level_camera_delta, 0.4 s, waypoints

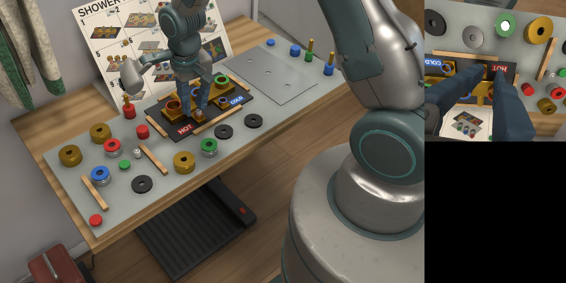R -85 680 750, -3 100 -1, -89 -3 -46, 23. Camera 773, -3 73 68, 100 4 0

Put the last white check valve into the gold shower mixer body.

R413505446500589498500
